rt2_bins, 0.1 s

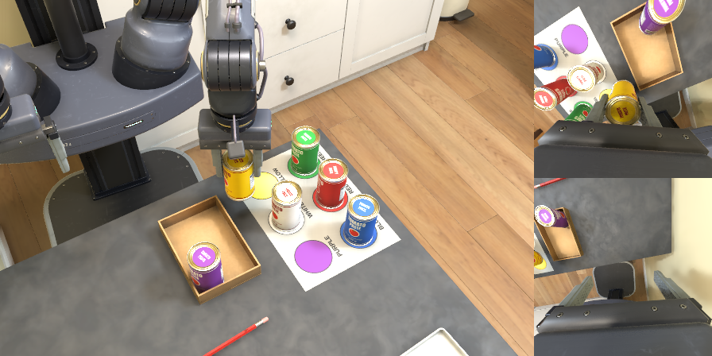R 443 -134 240, 0 0 -100, 0 -100 0, 110. L 463 184 116, 1 0 -100, -42 -91 0, 52. Camera 1048 -17 874, -57 24 -79, 41 91 -1

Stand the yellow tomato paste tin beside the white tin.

0 128 128 128 128 128 128 0 121 141 122 128 128 128 162
